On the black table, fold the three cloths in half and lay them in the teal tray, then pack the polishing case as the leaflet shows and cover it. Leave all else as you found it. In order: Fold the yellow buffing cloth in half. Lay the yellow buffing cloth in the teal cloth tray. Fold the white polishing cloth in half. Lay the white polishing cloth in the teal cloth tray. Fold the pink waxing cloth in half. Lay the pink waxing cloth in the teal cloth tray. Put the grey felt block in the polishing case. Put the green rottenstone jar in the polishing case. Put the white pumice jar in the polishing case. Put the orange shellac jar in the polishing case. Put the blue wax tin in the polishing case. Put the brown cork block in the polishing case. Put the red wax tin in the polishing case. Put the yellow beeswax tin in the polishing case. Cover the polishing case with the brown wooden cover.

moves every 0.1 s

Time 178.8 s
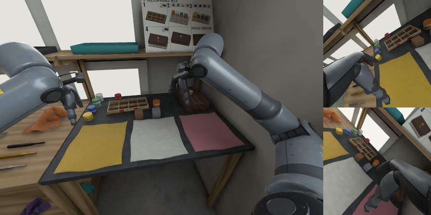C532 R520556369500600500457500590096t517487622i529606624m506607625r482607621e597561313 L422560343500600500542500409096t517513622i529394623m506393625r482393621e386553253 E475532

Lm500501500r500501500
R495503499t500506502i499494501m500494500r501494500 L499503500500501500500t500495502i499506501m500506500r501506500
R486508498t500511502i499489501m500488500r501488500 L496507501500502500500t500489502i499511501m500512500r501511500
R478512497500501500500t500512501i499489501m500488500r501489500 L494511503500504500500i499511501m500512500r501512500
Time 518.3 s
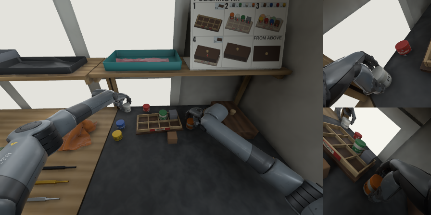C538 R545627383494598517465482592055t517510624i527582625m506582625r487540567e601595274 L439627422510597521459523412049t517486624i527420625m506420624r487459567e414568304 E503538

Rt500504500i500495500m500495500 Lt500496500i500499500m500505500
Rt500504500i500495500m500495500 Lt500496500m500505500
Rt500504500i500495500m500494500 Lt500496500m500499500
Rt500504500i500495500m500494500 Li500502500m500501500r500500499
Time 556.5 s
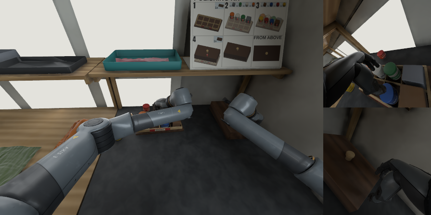C538 R609612361511599504594488531062t516507624i527586625m506586624r487540567e614584267 L502613388489599510572515432058t517490624i527416625m506416624r487460566e451571311 E503538

L479498523502511502500
L478499524502512502500e479493502
L479499523502511502500
L480499522501510501500
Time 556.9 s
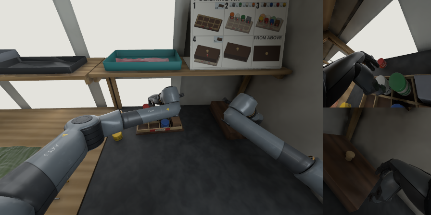C538 R609612361511599504594488531062t516507624i527586625m506586624r487540567e614584267 L493613398488598515559519422058t517490624i527416625m506416624r487460566e443569312 E503538

L480500521500510500500
L480500521499510499500
L480500521499510499500
L481501520500509499500
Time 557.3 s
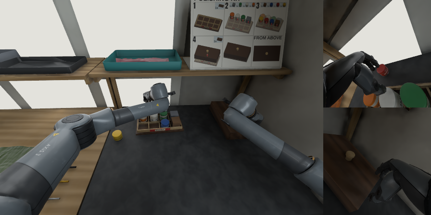C538 R609612361511599504594488531062t516507624i527586625m506586624r487540567e614584267 L484613407491598515546518413058t517490624i527416625m506416624r487460566e437568312 E503538

L482502519500508499500
L485502518499508499500
L487502516499507499500
L490502514499506499500
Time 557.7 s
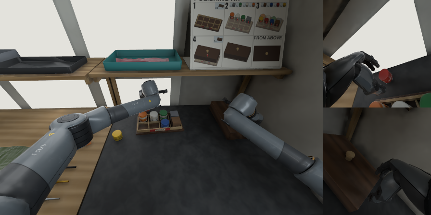C538 R609612361511599504594488531062t516507624i527586625m506586624r487540567e614584267 L478614415494599515536516408058t517490624i527416625m506416624r487460566e435567311 E503538

L492504512499505499500
L495508510499504499500
L496511508498502499500
L497514507498502499500
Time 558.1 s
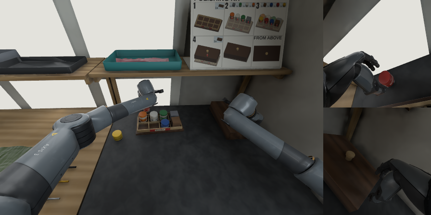C538 R609612361512599504594488531062t516507624i527586625m506586624r487540567e614584267 L475617420496599512531513406058t517490624i527416625m506416624r487460566e438568312 E503538

L498512505498501500500
L499507502
L500501500500500500500
hold
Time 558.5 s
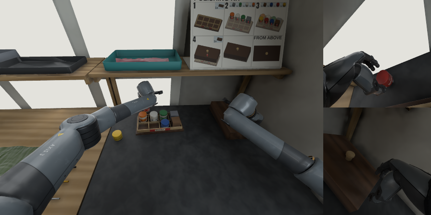C538 R609612361511599504594488531062t516507624i527586625m506586624r487540567e614584267 L475621421496599510530511405058t517490624i527416625m506416624r487460566e441568312 E503538

hold
L500502502
L501504503500501499500
L501506503
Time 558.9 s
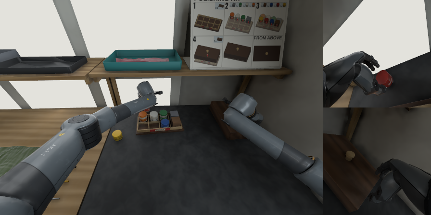C538 R609612361511599504594488531062t516507624i527586625m506586624r487540567e614584267 L475621422497599511530511405058t517490624i527416625m506416624r487460566e442569312 E503538

L500507502
L500508501
L500508500
L500508500
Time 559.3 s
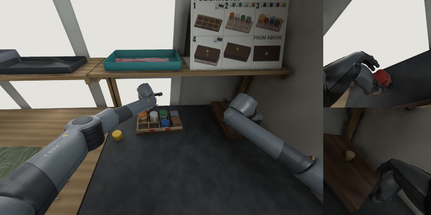C538 R609612361511599504594488531062t516507624i527586625m506586624r487540567e614584267 L475625422497599510529511405058t517490624i527416625m506416624r487460566e444570312 E503538

L500508500
L500507500
L500506500
L500504500
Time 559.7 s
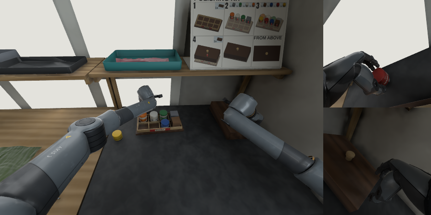C538 R609612361511599504594488531062t516507624i527586625m506586624r487540567e614584267 L475628422497599511529511405058t517490624i527416625m506416624r487460566e446571311 E503538

hold
hold
hold
Lt500497500i500504500m500505500
hold
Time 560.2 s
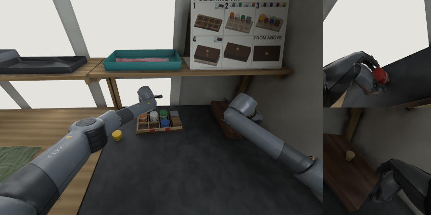C538 R609612361511599504594488531062t516507624i527586625m506586624r487540567e614584267 L475628423497599511529511405054t517489624i527418625m506419625r487460566e446571311 E503538

Lt500497500i500504500m500505500
Lt500497500i500505500m500505500
Lt500496500i500505500m500500501
Li499506500m500499500
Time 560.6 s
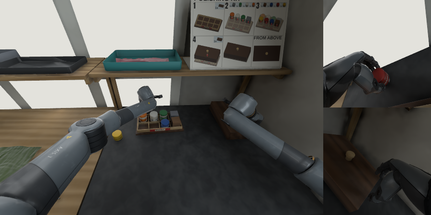C538 R609612361511599504594488531062t516507624i527586625m506586624r487540567e614584267 L475628423497599511529511405047t517486624i526423625m506422625r487460566e446571311 E503538

Lt500496500i499506500
Lt500497499i500502499m500503499
Lt501491499i500503499m500506499r500500498
Lt501486498i500506499m500508499r500500497
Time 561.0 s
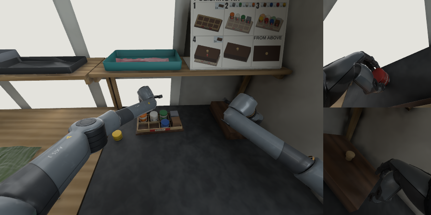C538 R609612361511599504594488531062t516507624i527586625m506586624r487540567e614584267 L475628423497599511529511405044t517484624i526424625m506424624r487460565e446571311 E503538

Lm500506499r500500497
Lt501487498i499508499m500507499r500500497
Lr500500497
Lr500500497
